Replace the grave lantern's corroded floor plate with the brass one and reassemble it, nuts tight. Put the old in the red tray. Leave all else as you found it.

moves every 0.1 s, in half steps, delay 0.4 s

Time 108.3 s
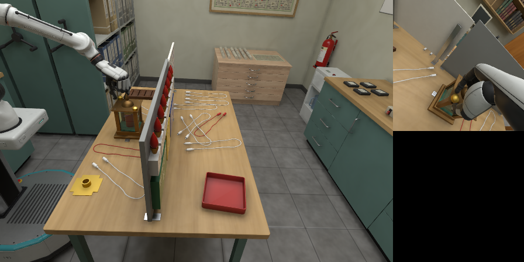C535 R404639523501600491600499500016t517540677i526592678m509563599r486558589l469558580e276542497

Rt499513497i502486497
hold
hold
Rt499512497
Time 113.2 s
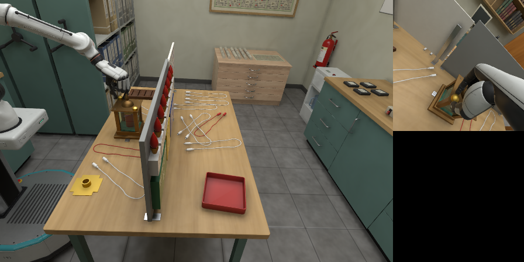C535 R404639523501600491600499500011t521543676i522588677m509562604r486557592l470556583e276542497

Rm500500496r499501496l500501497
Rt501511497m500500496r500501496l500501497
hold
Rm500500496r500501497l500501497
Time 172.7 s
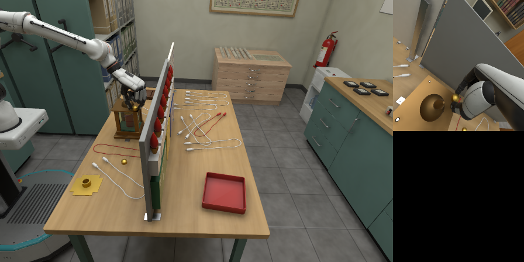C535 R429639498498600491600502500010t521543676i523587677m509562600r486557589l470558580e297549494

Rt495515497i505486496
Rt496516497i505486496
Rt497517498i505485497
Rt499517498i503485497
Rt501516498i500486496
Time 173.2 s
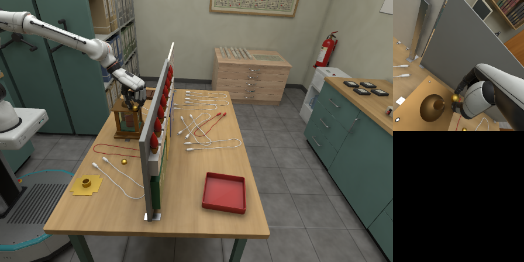C535 R429639498498600491600502500009t517544677i526586678m508562600r486557589l470558580e297549494

Rt497503500i503498500
Rt495500500i504501500
Rt495499500i504502500
Rt500496500i500505500
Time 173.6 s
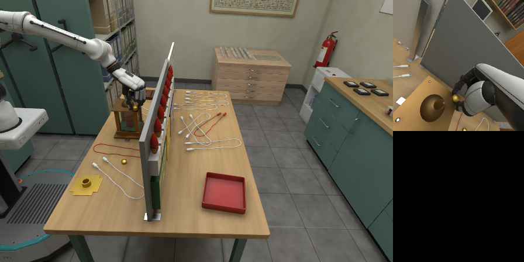C535 R429639498498600491600502500001t507549677i535581678m508562600r486557589l470558580e297549494

Rt509492500i493509500
Rt515490499i486510500
Rt516492500i484507500
Rt511498499i490500499
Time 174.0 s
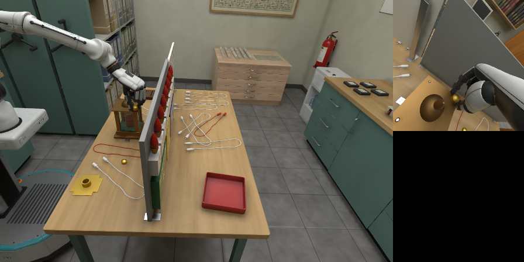C535 R429639498498600491600502500000t501550677i540580678m508562600r486557589l470558580e297549494

Rt506507499i497493499
Rt503513498i501487498
Rt499513497i501486497
Rt498512497
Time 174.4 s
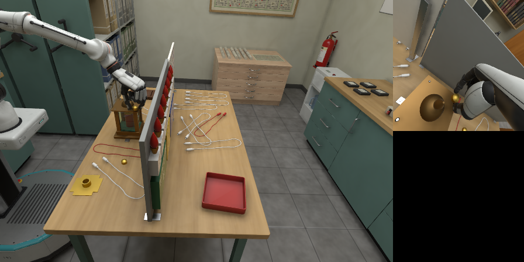C535 R429639498498600491600502500014t515541677i526590678m508562600r486557589l470558580e297549494

Rt497512497i503487496
Rt497513497i505487496
Rt496514497i506487496
Rt496516497i505486496
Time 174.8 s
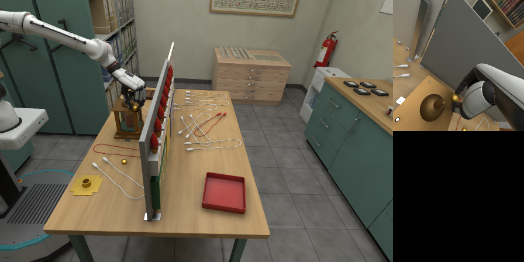C535 R429639498498600491600502500010t520543677i523587678m509562600r486557589l470558580e297549494

Rt497516498i504485497
Rt498517498i503485497
Ri502485496
Rt496504500i504497500
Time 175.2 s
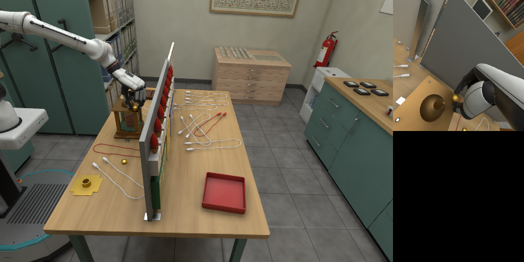C535 R429639498498600491600502500008t515545676i527585678m508562600r486557589l470558580e297549494

Rt496501500i504500500
Rt495499500i504502500
Rt498497499i501504499
Rt505493500i496507500
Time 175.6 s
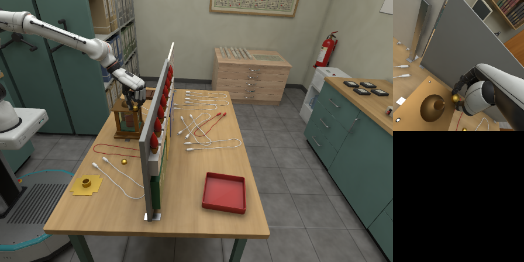C535 R429639498498600491600502500000t506550677i536580678m508562600r486557589l470558580e297549494

Rt513491500i489510500
Rt517491500i485508500
Rt513496500i487503500
Rt507504499i493496499
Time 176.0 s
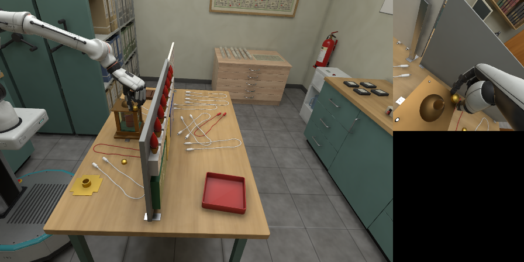C535 R429639498498600491600502500001t501549677i540581678m508562600r486557589l470558580e297549494

Rt503511498i499489498
Rt502514497i501486497
Rt499512497i502487497
Rt498512498i503488497
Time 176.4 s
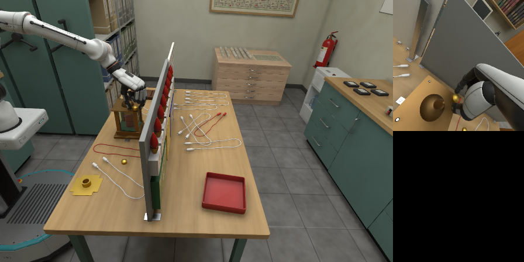C535 R429639498498600491600502500015t518540677i524591678m508562600r486557589l470558580e297549494

Rt497513498i504487497
Rt497514497i505487496
Rt496515497i505486496
Rt497516497i505486496
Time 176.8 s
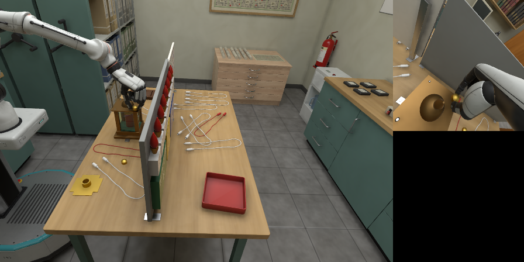C535 R429639498498600491600502500010t520544676i522586678m509562600r486557589l470558580e297549494

Rt498516498i504485497
Rt500517498
Ri500486496
Rt496503500i503498500
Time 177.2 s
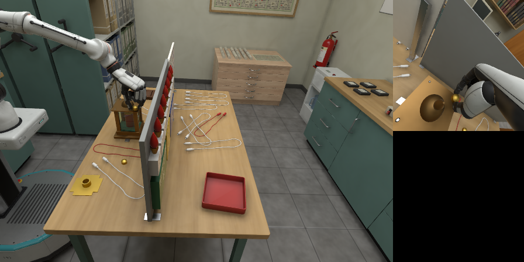C535 R429639498498600491600502500007t513545676i529585678m508562600r486557589l470558580e297549494

Rt495499500i505501500
Rt497497500i504503500
Rt502494500i499506500
Rt509491500i491510500
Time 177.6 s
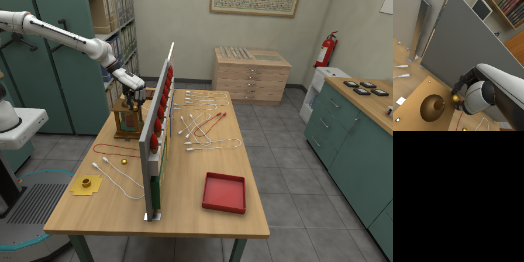C535 R429639498498600491600502500000t505551677i536580678m508562600r486557589l470558580e297549494

Rt516491500i485510500
Rt515494500i485506500
Rt510501499i491499499
Rt505508498i498491498
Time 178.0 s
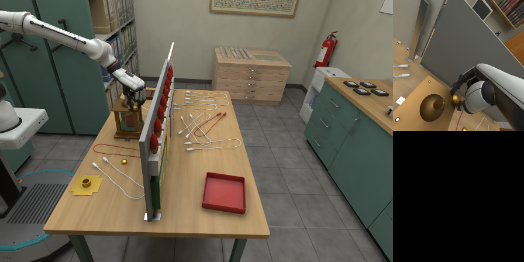C535 R429639498498600491600502500002t502548677i540581678m508562600r486557589l470558580e297549494

Rt503514497i501486497
Rt499513497i502486497
Rt498512498
Rt497512498i503488497
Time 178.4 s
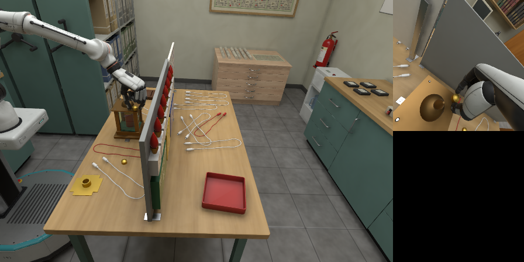C535 R429639498498600491600502500015t519540677i523591678m508562600r486557589l470558580e297549494

Rt497513498i504487497
Rt497514497i505487496
Rt497515497i505486496
Rt498516497i505485496
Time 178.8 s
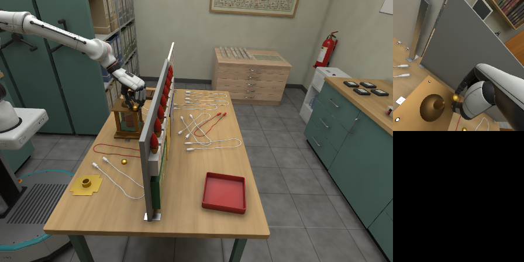C535 R429639498498600491600502500009t518544676i523586678m509562600r486557589l470558580e297549494

Rt499516498i503485496
Rt501515498i501485496
Rt497503500i503497500
Rt496500500i504500500
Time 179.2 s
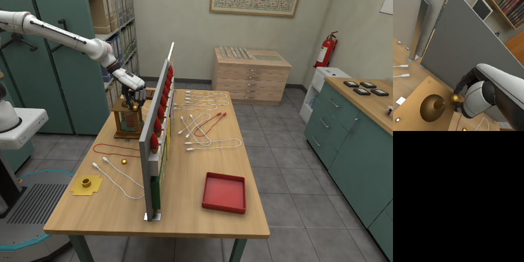C535 R429639498498600491600502500006t511547676i530584678m508562600r486557589l470558580e297549494

Rt496498500i504502500
Rt500496500i501504500
Rt506492500i494508500
Rt514490500i487510500
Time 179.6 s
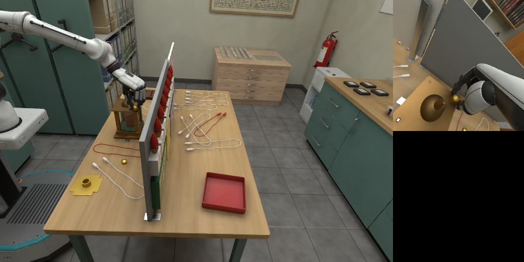C535 R429639498498600491600502500000t504551676i537579678m508562600r486557589l470558580e297549494

Rt516492500i484508500
Rt512497500i489502500
Rt506506499i495494499
Rt503512498i500487498
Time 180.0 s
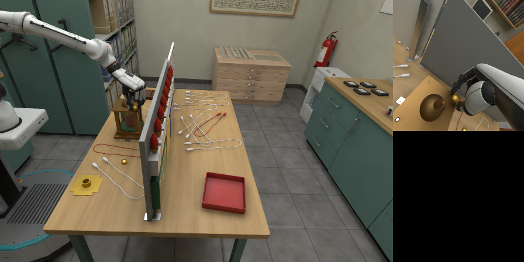C535 R429639498498600491600502500005t504547676i538583678m508562600r486557589l470558580e297549494

Rt502514497i501486497
Rt499512498i502487497
Rt498512497i503488496
Rt497512497i504487496
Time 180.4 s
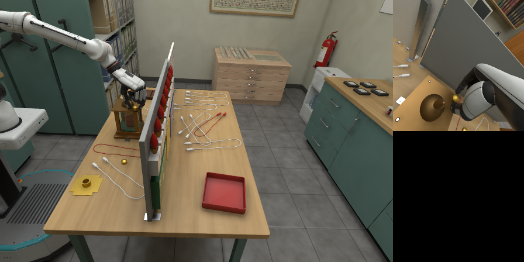C535 R429639498498600491600502500013t520541676i523589678m508562600r486557589l470558580e297549494

Rt497513497i505487496
Rt497515498i505486497
Rt497515498i505486496
Rt498516498i503485496
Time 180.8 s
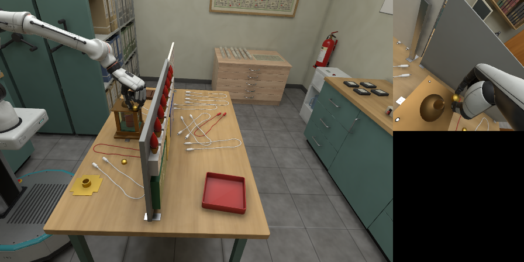C535 R429639498498600491600502500009t518544676i524586678m509562600r486557589l470558580e297549494

Rt500516498i502485496
hold
Rt503508500i500492498
Rt499502500i502498499
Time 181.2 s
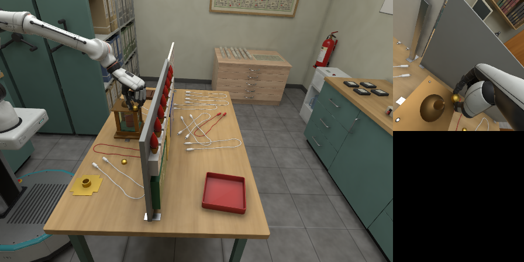C535 R429639498498600491600502500005t510547677i532584678m508562600r486557589l470558580e297549494

Rt496498500i504502500
Rt498496499i502504500
Rt504492499i496508500
Rt512490500i488510500
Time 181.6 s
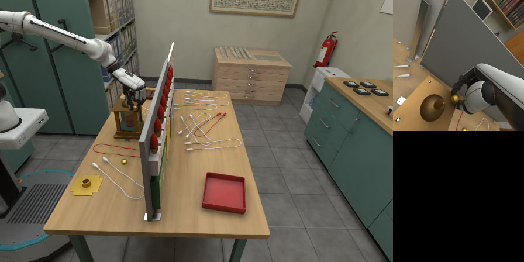C535 R429639498498600491600502500000t504551677i537579678m508562600r486557589l470558580e297549494

Rt516491500i484509500
Rt499501500i501499500
Rt502501500i499501500m500500503r500500502l500499501
Rt506500500i494503500m500500505r500500503l500498504
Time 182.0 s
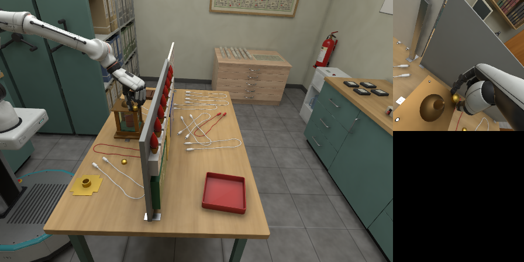C535 R429639498498600491600502500004t503548676i539582678m508562600r486557589l470558580e297549494

Rr500500503
Rt507507500i494500500r500500503l501499503
Rt502506500i498497500
Rt501502500m500500501
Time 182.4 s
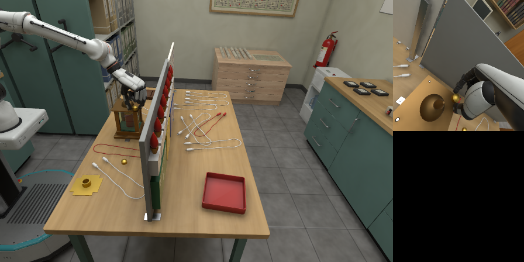C535 R429639498498600491600502500011t511543676i532588678m508562601r486557590l470558580e297549494

Rt501499499i500496500
Ri500495500
hold
Rt500501500i500499500
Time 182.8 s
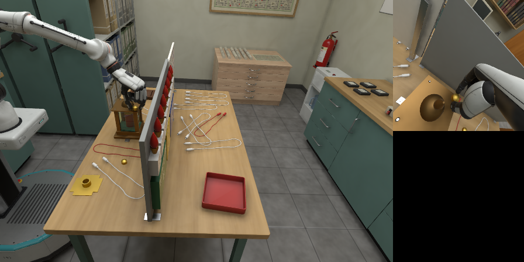C535 R429639498498600491600502500012t521544677i522591678m509562605r486557593l470556584e297549494

Rt500506499i500497499m500500498r500500499l500500499
Rt500510498i501493498m500499495r500500496l500500496
Rt500511497i501491497l501500496
Rt501509498m500500495r500500496l501501496
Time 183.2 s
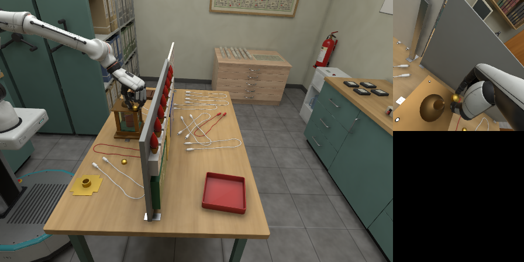C535 R429639498498600491600502500012t522542676i522587678m509562606r486557594l470556585e297549494

Rt501510498i501490497m500500495r500500496l501501496
Rr500500496
Rm500500496r500501496l500501497
Rm500500496r500501496l500501497
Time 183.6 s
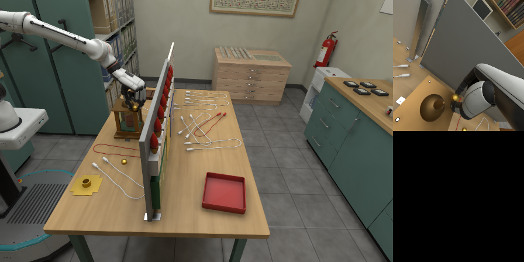C535 R429639498498600491600502500009t521544676i522587678m509562602r486557590l470556581e297549494

hold
Rm500500496r499501496l500501497
Rm500500496l500501497
hold
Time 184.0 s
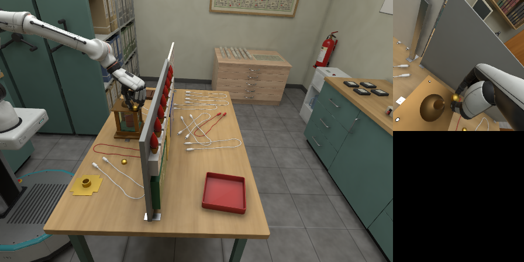C535 R429639498498600491600502500009t521544676i522587678m509562597r486557586l470557577e297549494

Rm500501497r500502498l500501499
hold
hold
hold
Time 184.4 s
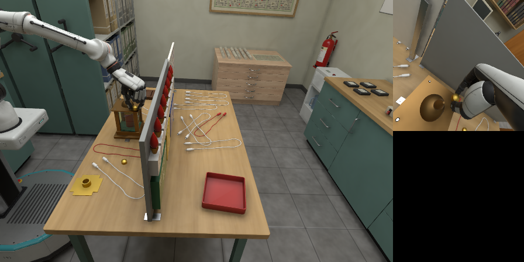C535 R429639498498600491600502500009t521544676i522587678m509562592r486558581l469559573e297549494

Rt501506498i501494498m500500502r500499501l500500501
Rt500496500i500504500m500499503r500499503l500499502
Rt500495500i500505500m500499504r500499504l501499503
Rm500500504l501499503
Rm500500503r500500503
Rm500500503l500500502
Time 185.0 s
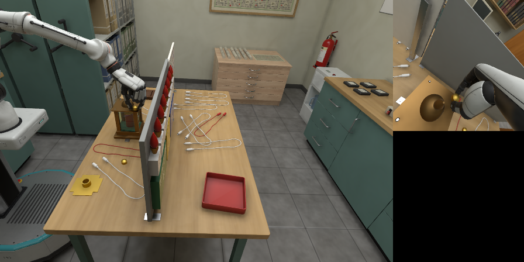C535 R429639498498600491600502500010t521544676i522587678m509563589r486560580l469560572e297549494

Rt500501500i500498500r500499502
Rt500505499i500494499m500500502r500499502l501500502
Rt501511498i501489498m500500502
Rt501514497i501486497
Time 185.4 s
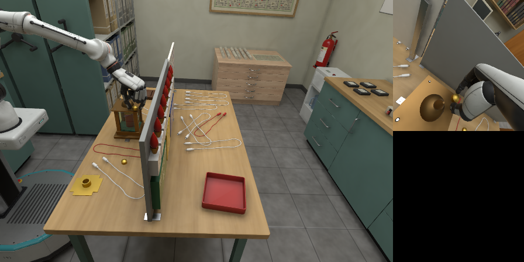C535 R429639498498600491600502500017t521539676i522592678m509562594r486559584l469558576e297549494

Rt498513498i502487497r500500501
Ri503488497m499500501
Rt497512498i504487497l500499501
Rt497513497i505487496r500500501
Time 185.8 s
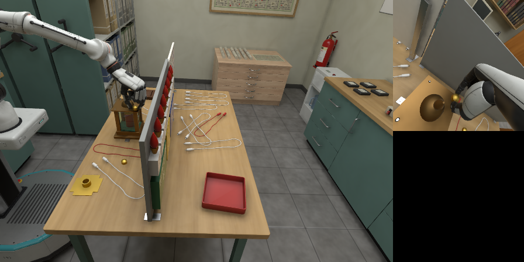C535 R429639498498600491600502500010t521543676i522587677m510562597r486558587l470558578e297549494

Rt496515497i505487496
Rt496516497i505486496m500500501
Rt498516498i504486497
Rt500517498i503485497
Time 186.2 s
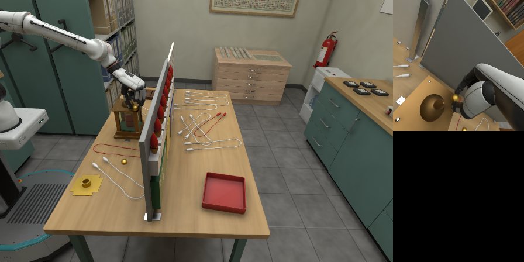C535 R429639498498600491600502500008t517544677i525586678m509562598r486558588l470558579e297549494

Rt502516498i501485496
Rt497503500i503498500
Rt496499500i504501500
Rt497498500i504503500
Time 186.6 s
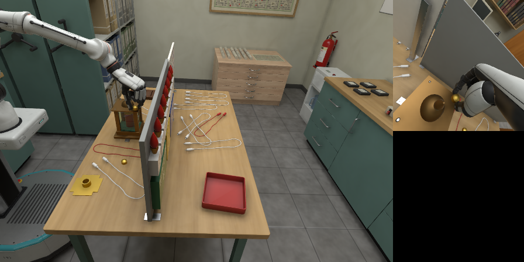C535 R429639498498600491600502500003t508548677i534583678m509562599r486558588l469557579e297549494

Rt501496500i500505500
Rt508492500i493509500
Rt515491500i486510500
Rt516493500i485507500
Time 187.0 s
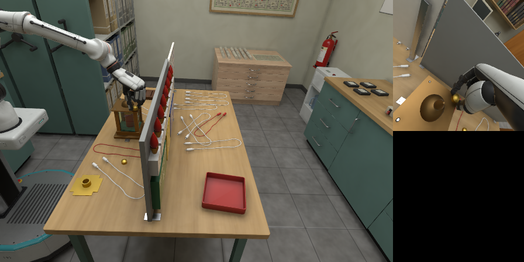C535 R429639498498600491600502500000t502550677i539580678m509562599r486558588l469557579e297549494

Rt511499499i490500499
Rt505507499i496492499
Rt502513498i500487498
Rt499513497i502486497
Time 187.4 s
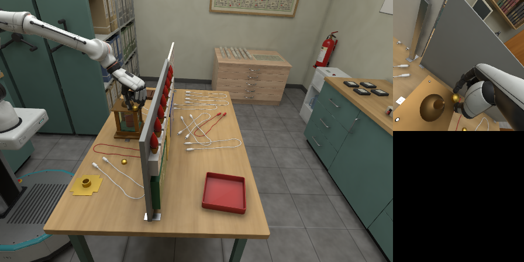C535 R429639498498600491600502500013t513542677i529590678m509562599r486558588l469557579e297549494

hold
Rt498512497
Rt498512497i503487496
Rt497513497i504487496
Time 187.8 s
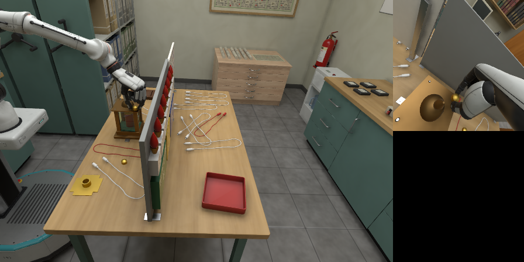C535 R429639498498600491600502500009t521544677i522587678m509562599r486558588l469557579e297549494

Rt497514497i505486496
Rt498515497i504486496
Rt500515498i504486497
Rt501514498
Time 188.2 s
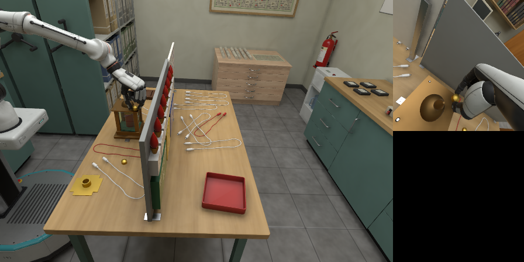C535 R429639498498600491600502500009t516544676i525586678m509562599r486558588l469557579e297549494

Rt498502501i503498500
Rt498499500i503501499
Rt497497500i503503500
Rt499497500i501504500
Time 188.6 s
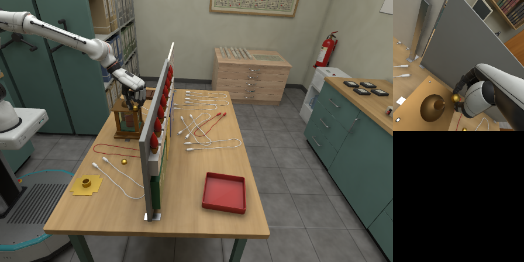C535 R429639498498600491600502500004t509548676i532583678m509562599r486558588l469557579e297549494

Rt504495500i496505500
Rt510494500i490506500
Rt513495500i488505500
Rt511499500i491501500
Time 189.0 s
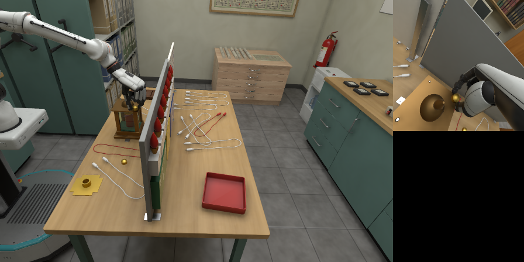C535 R429639498498600491600502500006t506546677i536585678m509562599r486558588l469557579e297549494

Rt506505499i496495499
Rt503512498i500488498
Rt502514497i501486497
Rt498512497i501487497
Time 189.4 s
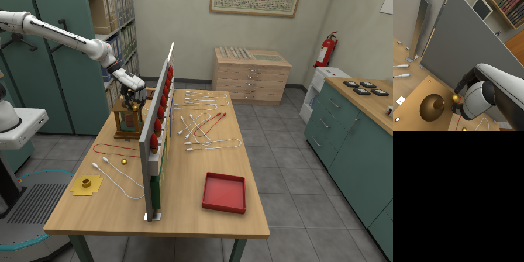C535 R429639498498600491600502500015t518540677i525591678m509562599r486558588l469557579e297549494

hold
hold
Ri502488496
Rt499512497
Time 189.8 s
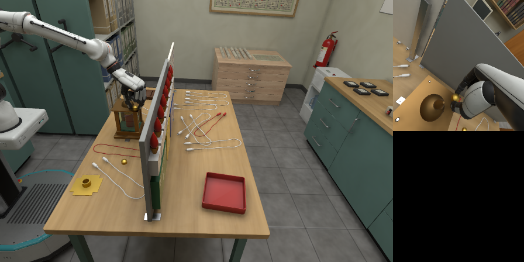C535 R429639498498600491600502500009t521544676i523587678m509562599r486558588l469557579e297549494

Ri503488496
hold
Rt500512497
Ri502488497
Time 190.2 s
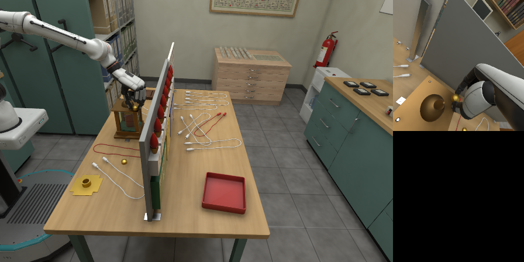C535 R429639498498600491600502500009t519544676i523586678m509562599r486558588l469557579e297549494

Rt502510498i501491498
Rt501502499i501498499
Rt500496500i501504499
Rt500496500i501505500
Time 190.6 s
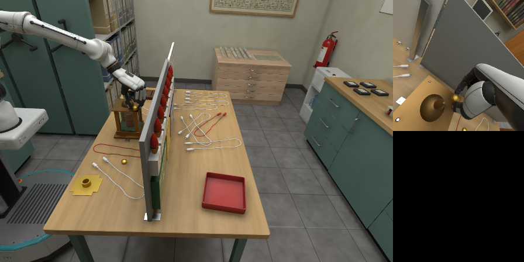C535 R429639498498600491600502500008t517544676i525586678m509562599r486558588l469557579e297549494

Rt501497500i499504500
Rt503498500i497502500
Rt503499500i496501500
Rt499500500i501500500
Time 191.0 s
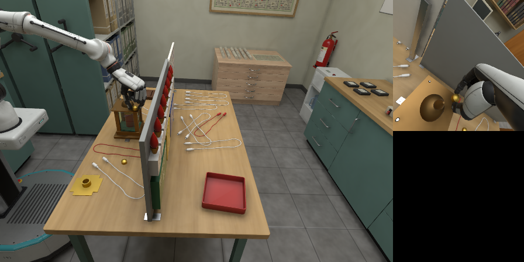C535 R429639498498600491600502500012t517542676i526588677m509562599r486558588l469557579e297549494

Rt500501500i500501500m500500502r500500501
Rt502501500i498501500m500499505r500500503l501498504
Ri498501500m500499505
Rt502503500i498499500m500500505r499499505l500499504
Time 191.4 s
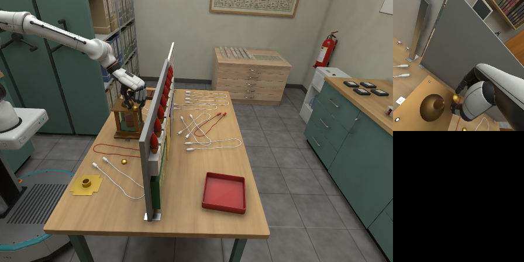C535 R429639498498600491600502500016t520540676i523592678m509562599r486558588l469557579e297549494

Rt501509500i500493500l500500502
Rt501500500i499500500m500501501r500500502
Rt501503499i500498499m500500498r500501499l501500499
Rt501507498i501495498m500499495r500500496l501500496
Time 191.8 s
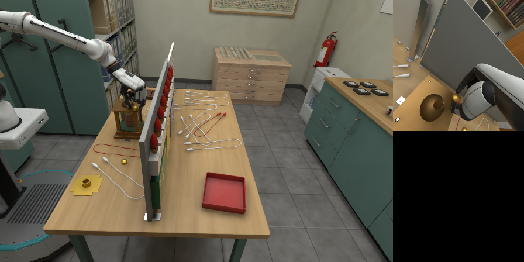C535 R429639498498600491600502500015t521540676i523593678m509561604r486558591l470555583e297549494

Rt501511497i501491497m500500495r500500496l501501496
Rm500500495r500500496l501501496
Rt501511497i501492498m500500495r500500496l501501496
Rr500500496
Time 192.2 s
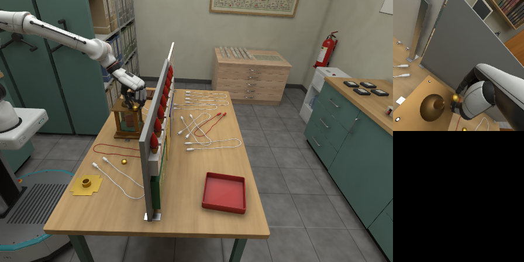C535 R429639498498600491600502500011t522543676i522589677m509562604r486557593l470556584e297549494

Rm500500496r500501496l500501497
Rm500500496r500501496l500501497
hold
Rm500500496r499501496l500501497
